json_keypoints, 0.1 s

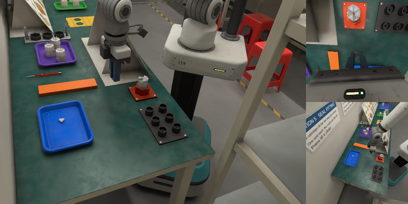R 435 -242 108, 1 -1 -100, 72 70 0, 14. Camera 1114 -19 579, -77 -10 -62, -20 97 10
{"arm": {"points": [434.4, -240.8, 227.5, 422.9, -254.0, 107.6, 447.2, -230.3, 107.5]}}

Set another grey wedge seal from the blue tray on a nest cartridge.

{"arm": {"points": [402.4, -203.5, 227.3, 390.4, -213.4, 107.3, 414.8, -193.5, 107.3]}}
